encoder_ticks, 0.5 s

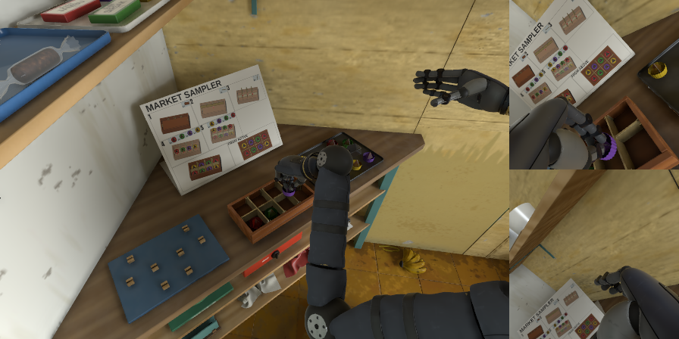R joints 70 27 -58 138 14 -90 145, 490 18 368, 51 84 -19, 85 -52 0, 96, tips 15 -12 123, 21 106 124, 4 106 125, -13 107 122, -28 104 102. L joints 31 36 -19 113 18 -93 32, 574 303 99, 9 11 -99, -98 -18 -11, 0, tips 15 -41 124, 24 -52 126, 6 -53 125, -10 -41 61, -21 -40 55. Torso joints 658. Camera 125 591 693, 65 -26 -71, -41 -91 -3
2844,2357,1383,3613,2205,1021,3702,96,15,-12,123,21,106,124,4,106,125,-13,107,122,-28,104,102,2402,2454,1834,3329,2258,985,2416,0,15,-41,124,24,-52,126,6,-53,125,-10,-41,61,-21,-40,55,658

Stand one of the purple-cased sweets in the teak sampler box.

2845,2356,1382,3613,2204,1019,3702,96,15,-12,123,21,106,124,4,106,125,-13,107,122,-28,104,102,2364,2476,1852,3350,2248,988,2433,0,15,-43,123,23,-50,124,7,-52,124,-10,-42,61,-21,-40,55,658
